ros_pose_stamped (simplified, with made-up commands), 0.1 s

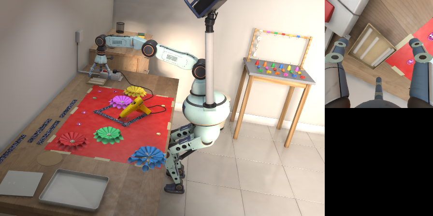R 674 -65 824, 0 0 -100, -21 98 0, 142, tips 0 -82 147, 71 41 147, -71 41 147. Base. Camera 100 2083 1722, 4 -89 -45, -99 -10 13
pose: {position: {x: 0.6739, y: -0.0655, z: 0.8245}, orientation: {x: -0.105, y: 0.994, z: 0.002, w: 0.002}}
gripper: {position: 0.1421}
thumb: {thumb_x: 0.0000, thumb_y: -0.0821, thumb_z: 0.1465}
index: {index_x: 0.0708, index_y: 0.0410, index_z: 0.1467}
middle: {middle_x: -0.0710, middle_y: 0.0409, middle_z: 0.1468}
base: {forward: 0.0000, left: 0.0000, turn_left: 0.000}

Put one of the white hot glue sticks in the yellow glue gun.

pose: {position: {x: 0.6751, y: -0.0654, z: 0.8235}, orientation: {x: -0.105, y: 0.994, z: 0.002, w: 0.001}}
thumb: {thumb_x: 0.0000, thumb_y: -0.0822, thumb_z: 0.1469}
index: {index_x: 0.0706, index_y: 0.0413, index_z: 0.1462}
middle: {middle_x: -0.0712, middle_y: 0.0408, middle_z: 0.1465}
base: {forward: 0.0185, left: 0.0000, turn_left: 0.000}
